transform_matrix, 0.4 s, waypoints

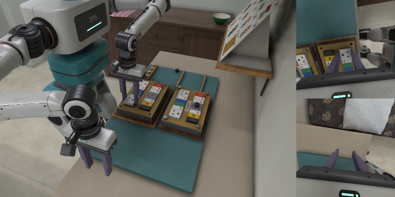R 409 -427 100, 0 0 -100, -100 -3 0, 56. L 343 -90 88, 0 0 -100, -100 -3 0, 44. Base. Camera 683 -689 658, -30 71 -64, 92 39 0
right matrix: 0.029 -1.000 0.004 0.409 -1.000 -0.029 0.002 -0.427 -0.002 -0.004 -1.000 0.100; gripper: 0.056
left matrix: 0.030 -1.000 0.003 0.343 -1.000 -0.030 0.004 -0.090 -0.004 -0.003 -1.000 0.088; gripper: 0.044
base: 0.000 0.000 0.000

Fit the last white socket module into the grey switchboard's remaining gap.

left matrix: 0.031 -1.000 0.004 0.343 -1.000 -0.031 0.004 -0.090 -0.004 -0.004 -1.000 0.082; gripper: 0.034
